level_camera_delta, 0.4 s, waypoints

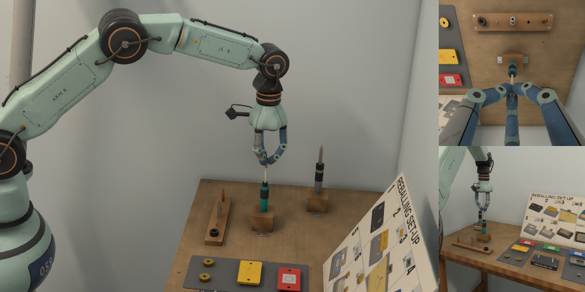R 128 702 1473, 1 100 -1, 61 0 80, 3, tips 0 -9 147, 8 5 147, -9 6 146. Base. Camera 1696, 1 41 91, 100 -2 0

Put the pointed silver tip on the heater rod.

R500502500500500500497t500503498i493498497m506496497
